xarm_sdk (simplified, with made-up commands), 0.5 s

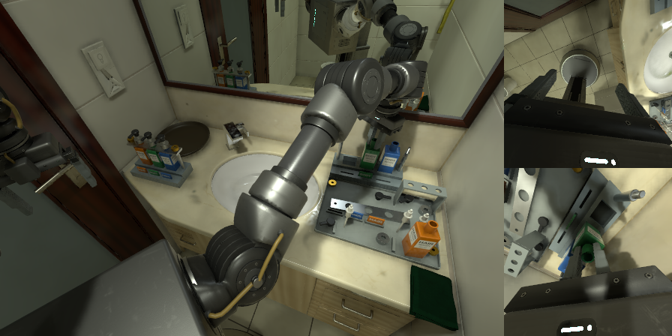R 225 -861 144, 0 0 -100, 100 -10 0, 21. L 386 -22 343, 0 0 -100, 0 -100 0, 110. Base. Camera -101 -212 690, 62 -33 -71, -54 -84 -9
right.set_servo_cartesian([224.7, -860.9, 143.8, -179.8, -0.2, 84.5])
right.set_gripper_position(163)
left.set_servo_cartesian([386.4, -22.4, 342.8, -180.0, 0.0, 0.0])
left.set_gripper_position(850)
base.move(0.0, 0.0, 0.0)

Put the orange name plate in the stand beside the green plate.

right.set_servo_cartesian([224.8, -851.5, 157.1, -179.7, -0.2, 83.5])
right.set_gripper_position(248)
left.set_servo_cartesian([386.5, -22.6, 342.8, -180.0, 0.0, 0.0])
